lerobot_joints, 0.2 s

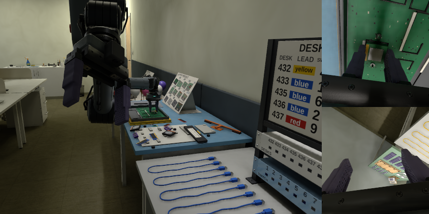R joints -6 6 94 134 4 -98 -44, -14 -706 389, -10 -67 -74, 75 43 -49, 94. L joints 6 4 34 82 16 -89 40, 385 506 41, 0 0 -100, -100 0 0, 37. Torso joints 624. Base. Camera -19 -1100 490, 27 93 -25, 96 -27 1
{"right_j1.pos": -5.9, "right_j2.pos": 6.0, "right_j3.pos": 93.5, "right_j4.pos": 134.1, "right_j5.pos": 4.0, "right_j6.pos": -98.3, "right_j7.pos": -43.6, "right_grip.pos": 100, "left_j1.pos": 6.0, "left_j2.pos": 3.9, "left_j3.pos": 34.0, "left_j4.pos": 82.2, "left_j5.pos": 15.7, "left_j6.pos": -89.2, "left_j7.pos": 40.0, "left_grip.pos": 39, "t1.pos": 624.5, "forward.pos": 0.0, "left.pos": 0.0, "turn_left.pos": 0.0}

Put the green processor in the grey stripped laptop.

{"right_j1.pos": -5.9, "right_j2.pos": 6.0, "right_j3.pos": 93.5, "right_j4.pos": 134.1, "right_j5.pos": 4.0, "right_j6.pos": -98.3, "right_j7.pos": -43.5, "right_grip.pos": 100, "left_j1.pos": 6.1, "left_j2.pos": 3.8, "left_j3.pos": 34.2, "left_j4.pos": 81.3, "left_j5.pos": 15.6, "left_j6.pos": -88.3, "left_j7.pos": 39.9, "left_grip.pos": 33, "t1.pos": 624.5, "forward.pos": 0.0, "left.pos": 0.1, "turn_left.pos": 0.0}
